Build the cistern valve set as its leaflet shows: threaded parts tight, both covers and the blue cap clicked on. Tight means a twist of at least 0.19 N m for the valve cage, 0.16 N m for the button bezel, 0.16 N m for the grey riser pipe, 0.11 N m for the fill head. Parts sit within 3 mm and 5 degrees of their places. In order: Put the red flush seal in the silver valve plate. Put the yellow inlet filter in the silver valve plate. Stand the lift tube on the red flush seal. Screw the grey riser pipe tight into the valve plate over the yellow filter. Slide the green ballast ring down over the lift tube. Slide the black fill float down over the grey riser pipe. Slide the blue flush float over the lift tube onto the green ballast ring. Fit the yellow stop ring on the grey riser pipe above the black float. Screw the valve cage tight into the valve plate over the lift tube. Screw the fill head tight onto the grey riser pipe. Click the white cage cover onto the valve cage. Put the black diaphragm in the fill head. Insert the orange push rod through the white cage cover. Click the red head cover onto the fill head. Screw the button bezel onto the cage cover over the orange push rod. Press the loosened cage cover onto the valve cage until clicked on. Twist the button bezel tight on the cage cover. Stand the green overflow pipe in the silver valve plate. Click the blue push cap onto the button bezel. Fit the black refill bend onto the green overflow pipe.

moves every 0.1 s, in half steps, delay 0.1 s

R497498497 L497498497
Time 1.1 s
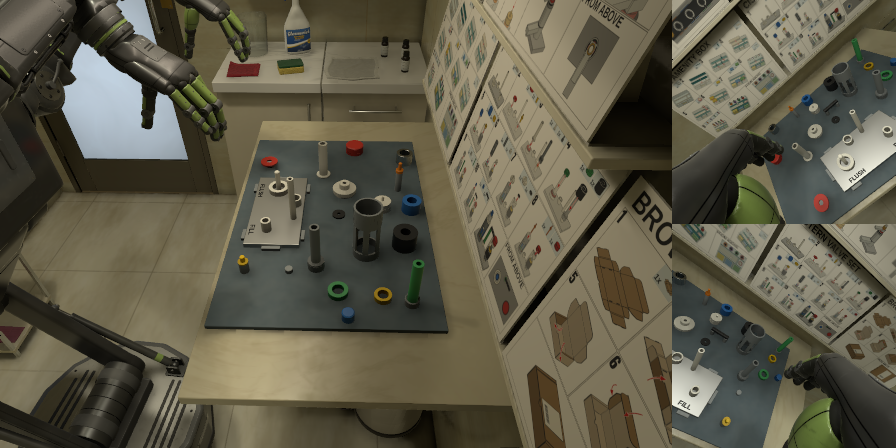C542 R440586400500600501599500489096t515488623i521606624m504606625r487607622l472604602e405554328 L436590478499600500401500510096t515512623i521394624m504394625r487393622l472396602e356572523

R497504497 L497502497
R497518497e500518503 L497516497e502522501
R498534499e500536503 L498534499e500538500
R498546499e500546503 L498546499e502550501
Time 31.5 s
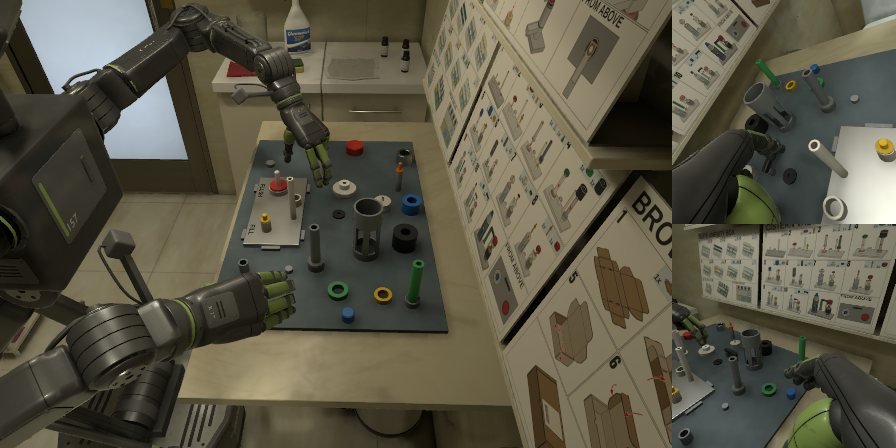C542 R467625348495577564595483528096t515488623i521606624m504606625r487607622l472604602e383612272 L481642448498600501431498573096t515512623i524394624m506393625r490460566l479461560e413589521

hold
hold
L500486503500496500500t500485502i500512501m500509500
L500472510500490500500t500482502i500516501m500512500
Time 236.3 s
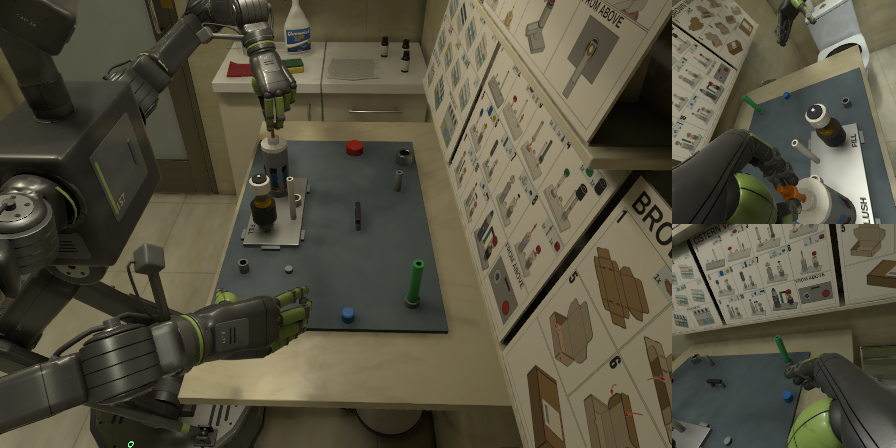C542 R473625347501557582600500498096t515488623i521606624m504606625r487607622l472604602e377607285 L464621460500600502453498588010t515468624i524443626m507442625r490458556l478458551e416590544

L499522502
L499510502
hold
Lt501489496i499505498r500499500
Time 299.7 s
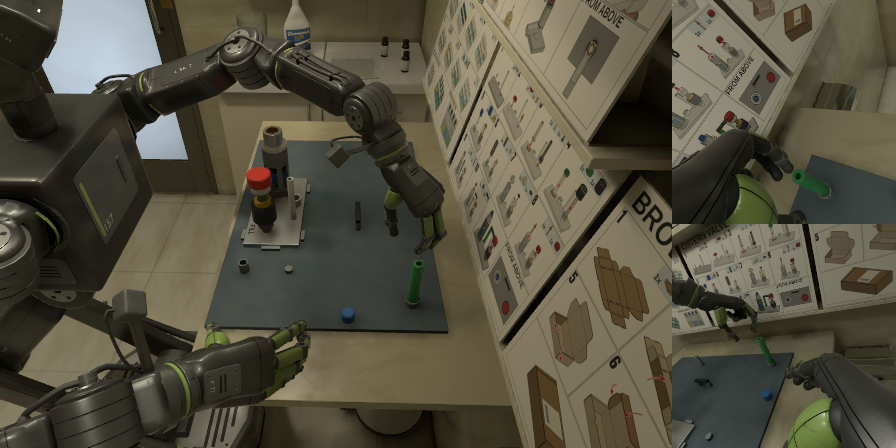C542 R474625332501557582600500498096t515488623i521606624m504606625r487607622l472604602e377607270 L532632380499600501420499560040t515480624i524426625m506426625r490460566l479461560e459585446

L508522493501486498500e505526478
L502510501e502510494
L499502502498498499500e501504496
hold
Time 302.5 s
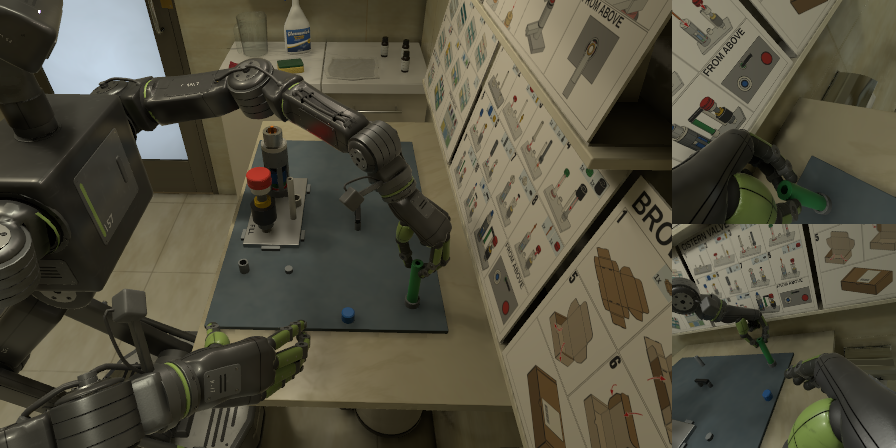C542 R474625332501557582600500498096t515488623i521606624m504606625r487607622l472604602e377607270 L534643377500600501415499553011t515467624i524440625m506442626r490460564l479461558e461593446

L496488502t501487496r500500497l501499498
L496472502l501500498e500502497
L491456511500498500500r500500497l500500498e501496508
L481444523500492500500t501486496i499508497r500500497l500500498e500480526
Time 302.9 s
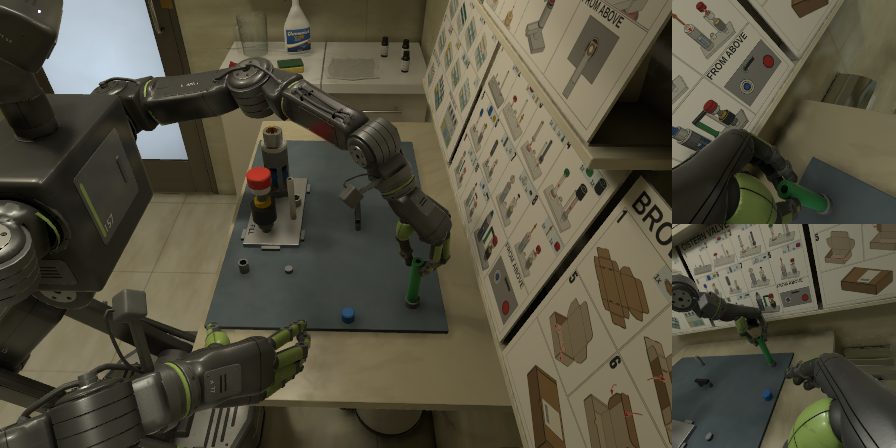C542 R474625332501557582600500498096t515488623i521606624m504606625r487607622l472604602e377607270 L534640377500600501415500553011t515467624i524440626m507442625r490460561l479460555e461593446

L465448544500488500500e498464557
L446470564500486500500r500499497l500499498e494462590
L434490578500486500500e487464605
L431498583499484502500
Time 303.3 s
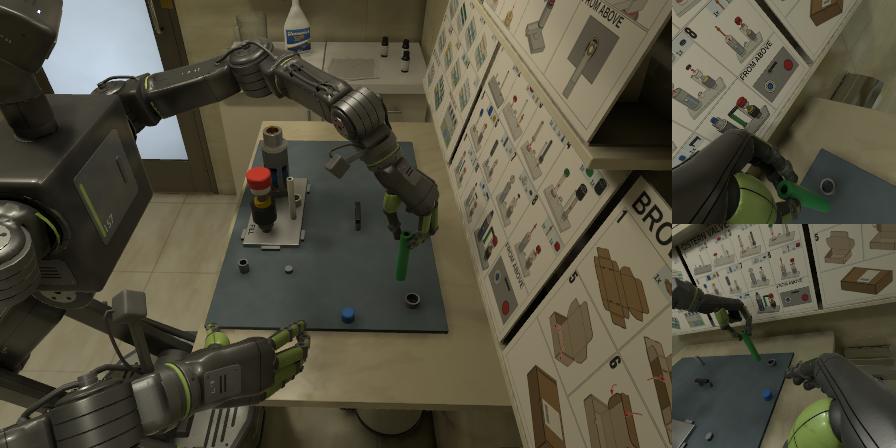C542 R473625332501557582600500498096t515488623i521606624m504606625r487607622l472604602e377607270 L525631387501600501411500545011t515467624i524441625m507442625r490460558l479460553e459584466

L430498580500484503500m499507497r500499499l500499499
L432498578500484503500
L432496578500484503500
L430496580502484501500r499499499l500499499e460480575
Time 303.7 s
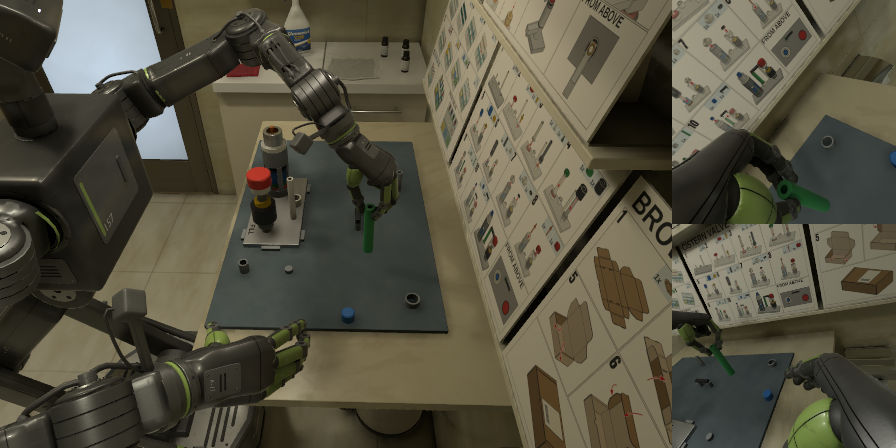C542 R473625332501557582600500498096t515488623i521606624m504606625r487607622l472604602e377607270 L513631403501600501406501535011t515467624i524441625m506442625r490459557l478459552e455581481

L432498581502484501500e457482573
L432498581500484503500e455488572
L432496581500486503500e451494571
L433498580500486503500e448500568
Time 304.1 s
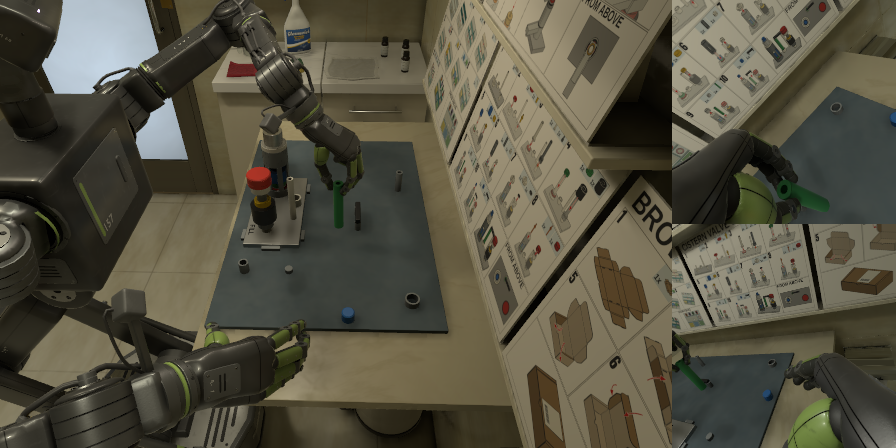C542 R473625332501557582600500498096t515488623i521606624m504606625r487607622l472604602e377607270 L496630422501600501402501522010t515467624i524441625m506442625r490458556l478458551e442577502

L433498580502484501500
L432498581502484501500
L437500575500484503500
L444502566500486503500
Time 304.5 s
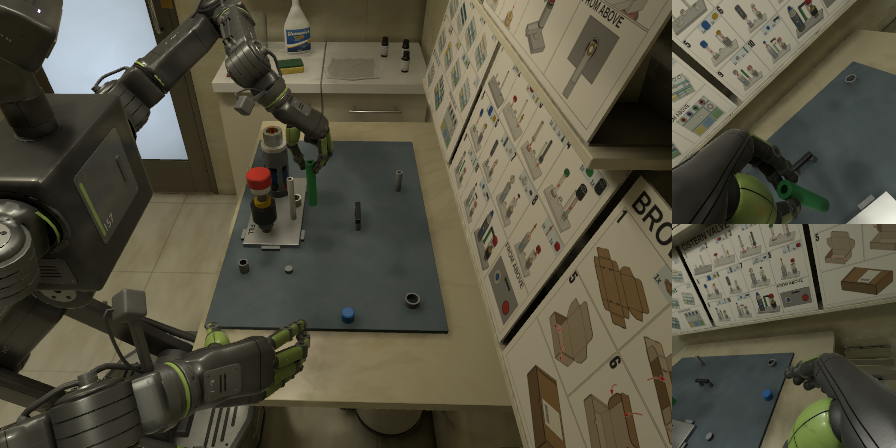C542 R473625332501557582600500498096t515488623i521606624m504606625r487607622l472604602e377607270 L482629439501600501401501511010t515467624i524441625m506442625r490458556l478458551e430580517

L458510549502490501500
L479518526502494501500
L492518509
L497510503500498503500
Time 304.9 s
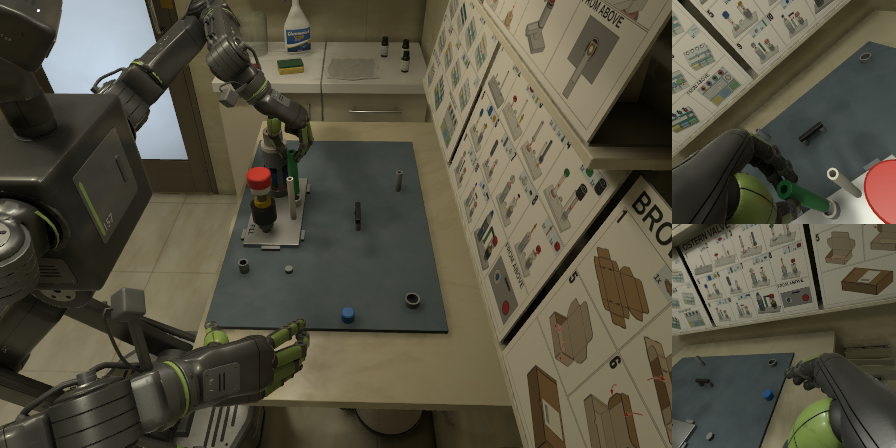C542 R473625333502557582600500498096t515488623i521606624m504606625r487607622l472604602e377607270 L475632448501600501400501504010t515467624i524441625m506442625r490458556l478458551e425583522

hold
hold
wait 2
L502500501
hold
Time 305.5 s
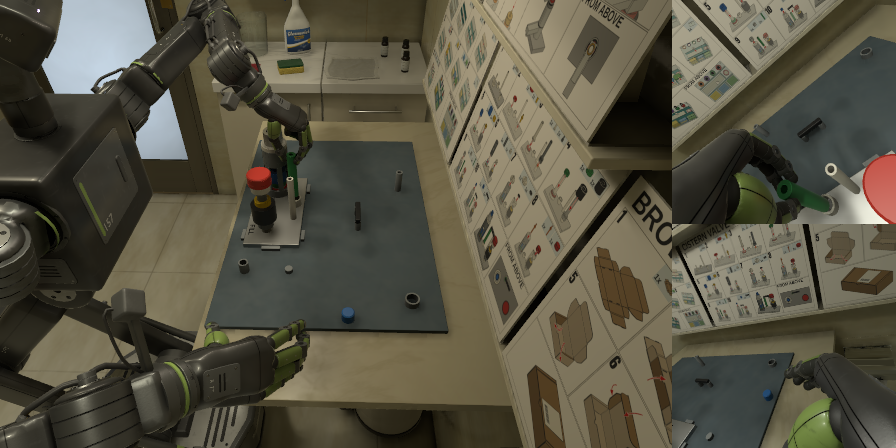C542 R473625332501557582600500498096t515488623i521606624m504606625r487607622l472604602e377607270 L475633448500600502400500503010t515467624i524441625m506442625r490458556l478458551e425583522

hold
hold
L500502500
L500504500498500499500
hold
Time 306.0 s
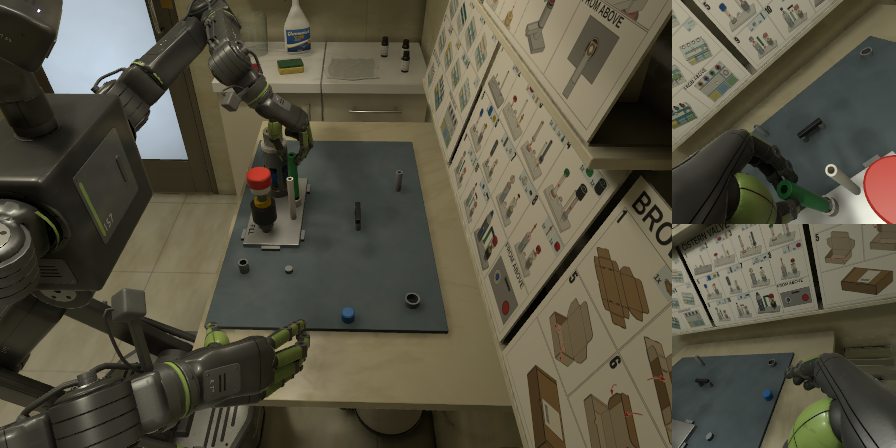C542 R473625332501557582600500498096t515488623i521606624m504606625r487607622l472604602e377607270 L475633447500600501400500503010t515467624i524441625m506442625r490458556l478458551e425583522

L499500502
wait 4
Lt503486496r500499500
hold
hold
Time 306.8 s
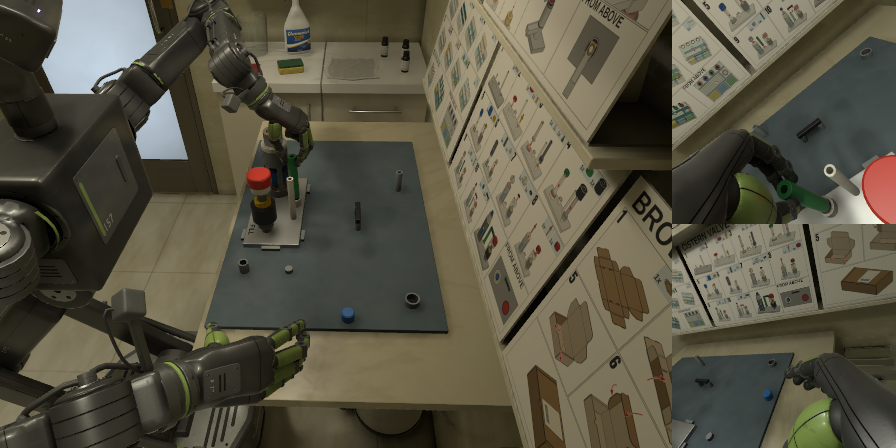C542 R473625332501557582600500498096t515488623i521606624m504606625r487607622l472604602e377607270 L475634447501600501400501503010t515467624i524441625m506442625r490457556l478458551e425583522

L497498500499500502500
hold
hold
hold
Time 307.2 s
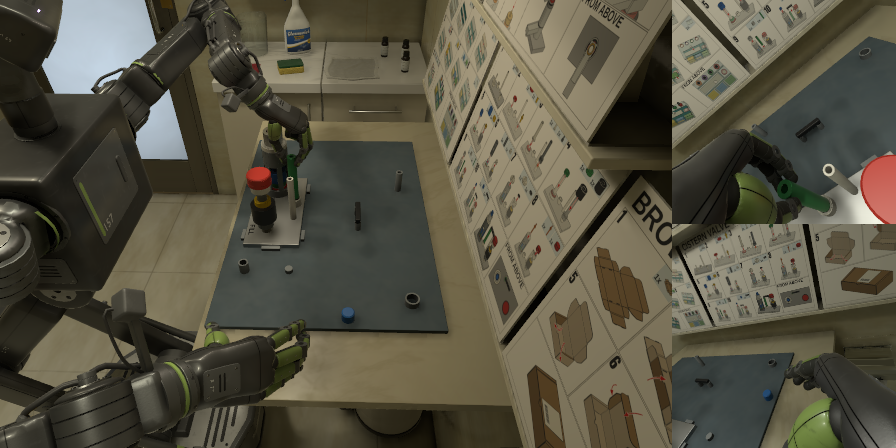C542 R473625332501557582600500498096t515488623i521606624m504606625r487607622l472604602e377607270 L475634447500600501400500503010t516467624i524440625m506442625r490457556l478458551e425583522

L500500503e497494500
L500502503
L499506502
L499510502
hold
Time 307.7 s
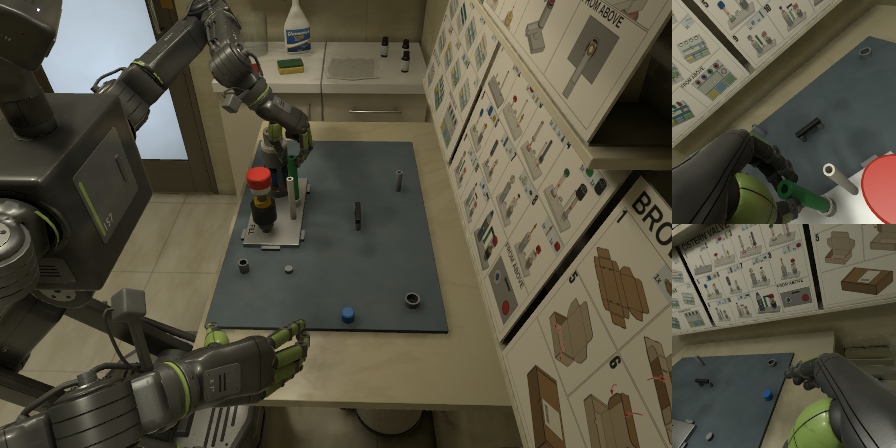C542 R473625332501557582600500498096t515488623i521606624m504606625r487607622l472604602e377607270 L475635447500600500400500503010t516467624i524440625m506442625r490457556l478458551e425583522

L497506503
hold
Lt501486495i498508497m500505497
L499504502
